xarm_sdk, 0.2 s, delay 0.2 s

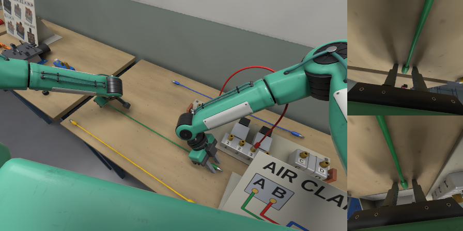R 374 -84 16, -22 -60 -77, 94 -34 0, 33. L 579 487 16, 22 61 -76, -94 34 0, 33. Base. Camera 126 19 623, 58 14 -80, 23 -97 0
right.set_servo_cartesian([374.3, -84.1, 15.6, -180.0, 39.5, 70.1])
right.set_gripper_position(258)
left.set_servo_cartesian([579.5, 487.4, 15.6, -180.0, 40.5, -109.9])
left.set_gripper_position(259)
base.move(0.0, 0.0, 0.0)

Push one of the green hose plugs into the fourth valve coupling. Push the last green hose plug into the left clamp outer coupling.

right.set_servo_cartesian([374.5, -84.5, 13.1, -179.6, 39.2, 70.4])
right.set_gripper_position(3)
left.set_servo_cartesian([580.4, 488.3, 13.3, -180.0, 40.4, -109.9])
left.set_gripper_position(4)
base.move(0.1, 0.1, 0.0)
